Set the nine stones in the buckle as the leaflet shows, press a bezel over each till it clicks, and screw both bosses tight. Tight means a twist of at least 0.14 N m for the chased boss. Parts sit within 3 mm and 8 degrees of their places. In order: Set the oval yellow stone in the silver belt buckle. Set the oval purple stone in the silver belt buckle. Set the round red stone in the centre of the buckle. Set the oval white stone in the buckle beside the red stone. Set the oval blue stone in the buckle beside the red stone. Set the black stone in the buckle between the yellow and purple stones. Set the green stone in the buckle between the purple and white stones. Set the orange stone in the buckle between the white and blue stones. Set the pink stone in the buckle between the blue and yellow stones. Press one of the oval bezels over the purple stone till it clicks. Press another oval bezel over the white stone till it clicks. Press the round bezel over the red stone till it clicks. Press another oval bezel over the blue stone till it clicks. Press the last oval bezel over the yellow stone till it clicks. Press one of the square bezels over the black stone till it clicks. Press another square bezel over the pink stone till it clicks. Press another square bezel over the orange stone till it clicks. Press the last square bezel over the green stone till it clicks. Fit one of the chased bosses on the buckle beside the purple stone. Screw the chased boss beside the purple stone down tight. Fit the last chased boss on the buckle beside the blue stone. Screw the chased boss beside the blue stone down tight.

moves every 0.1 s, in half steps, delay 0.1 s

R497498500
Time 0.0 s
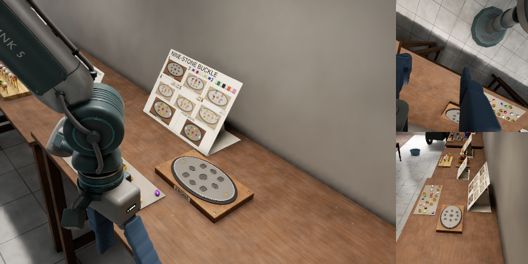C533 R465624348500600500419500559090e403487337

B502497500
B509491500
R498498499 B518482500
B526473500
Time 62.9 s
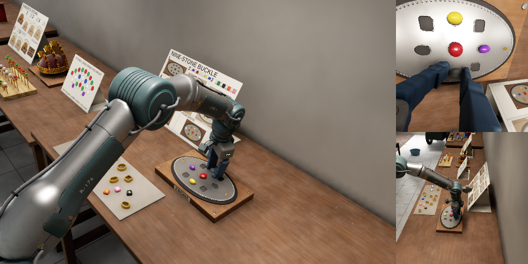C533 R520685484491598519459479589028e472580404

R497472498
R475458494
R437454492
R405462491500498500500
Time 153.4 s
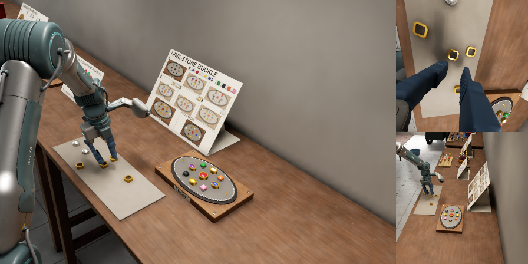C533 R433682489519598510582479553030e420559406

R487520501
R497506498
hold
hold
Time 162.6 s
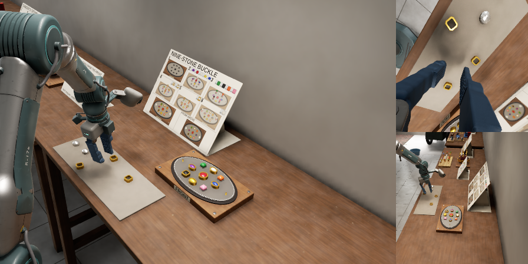C533 R428677487509598516543481589034e421555400

R397536513500484503500
R431538507500488503500
R463534503
R488522499
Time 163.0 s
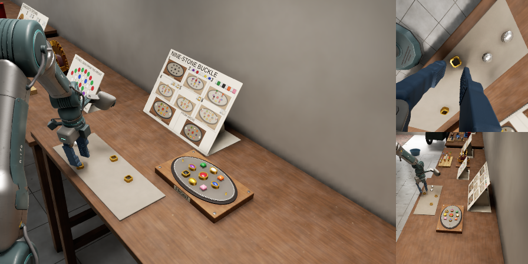C533 R410685490507598516533482593034e412559406

hold
R500498497
hold
R500498500
R497508505
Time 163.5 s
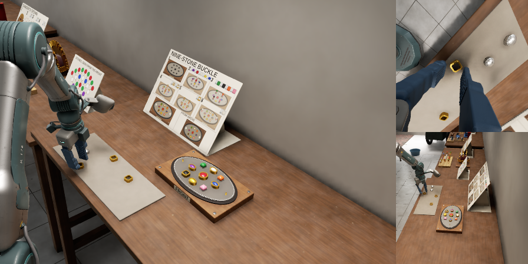C533 R409687490506598517533482593034e411561407

R494518508
R495526507
R497524500
R500514497
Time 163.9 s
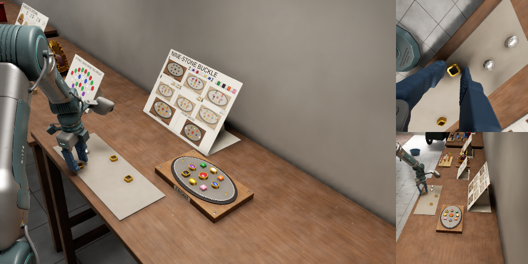C533 R408690492506598516533482593034e411563410

R500504497500500500480
R501502498
hold
hold
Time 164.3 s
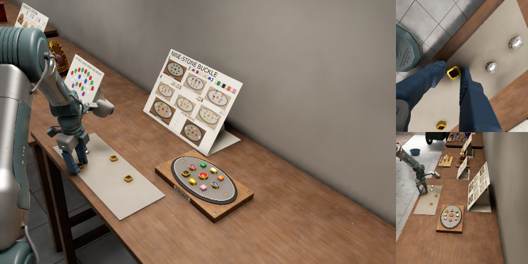C533 R408692491506599516533483593034e411565411

hold
hold
R501496498
R501480498
R507462497
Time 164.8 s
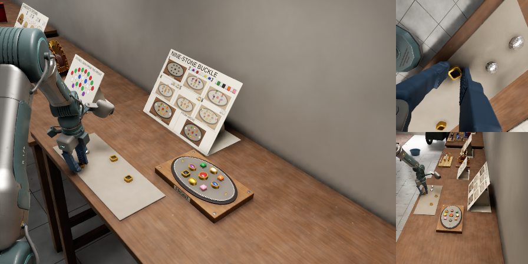C533 R408692492506599516533483593027e411565411

R531442488502496501500
R561436480500494500500
R589442472500494500500
R603456470500494500500
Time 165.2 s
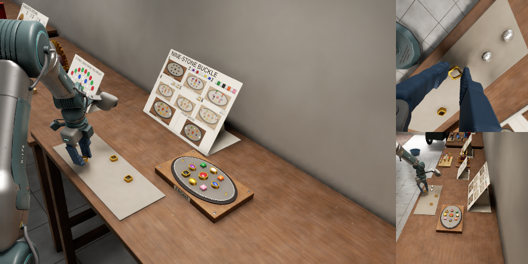C533 R414683490506598517531482593027e414559405

R611470469500492500500
R614476468500492500500
R613482465498492499500
R613484465498492499500
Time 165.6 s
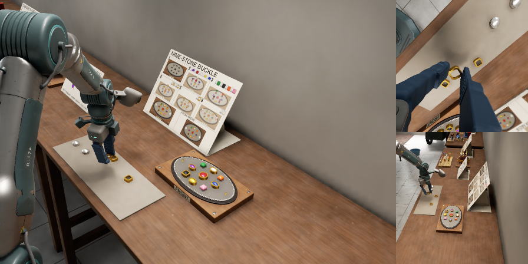C533 R433676485504598517526482595027e425553398

R613488465500492497500
R615490467501492498500
R615492467501492498500
R615496467500492500500
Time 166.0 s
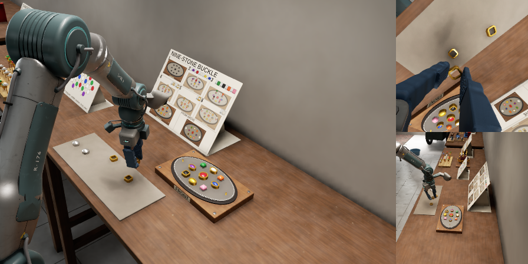C533 R460674477503598517520482596027e436552394

R615500467500492500500
R615502467501492498500
R615504467500492497500
R612508467500492497500
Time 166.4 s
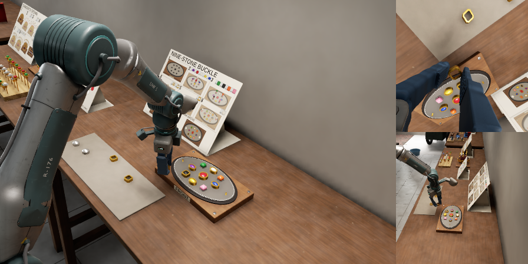C533 R484674470502598518514482597027e447553391

R607514471500494500500
R594518471500494500500
R570522478
R539522486501498498500
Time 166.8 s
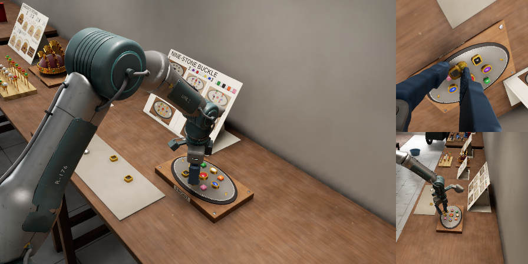C533 R507677464501598517508483598027e459558391

R515514493
hold
R498498499
hold
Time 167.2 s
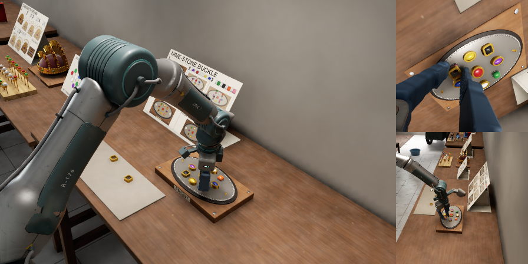C533 R512680462501598518507482598027e463561391

hold
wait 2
R497496500
hold
hold
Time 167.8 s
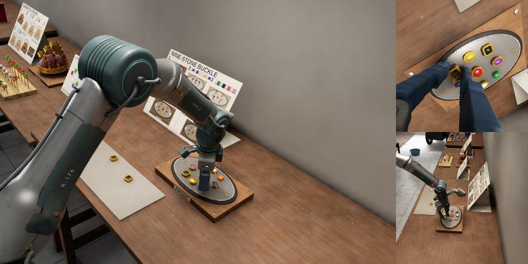C533 R512680463501598518507482598027e463561391

hold
R498504499498500499500
R497510498
R497516498500500497500
R500518497
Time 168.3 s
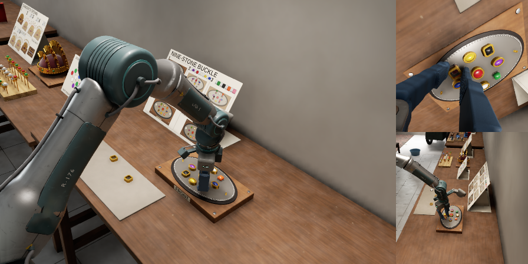C533 R512682463501599517507483598027e463561392

R500514497
R498506499
hold
hold
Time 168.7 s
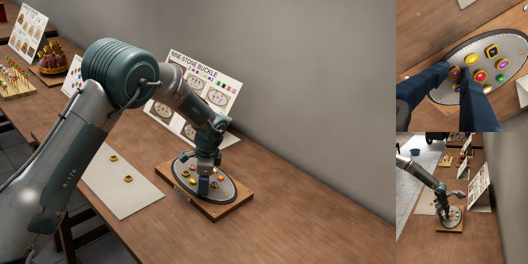C533 R512685463502598517507483598027e463563393

hold
R498506499
R498512499
R498516499
R498520499
R498520499
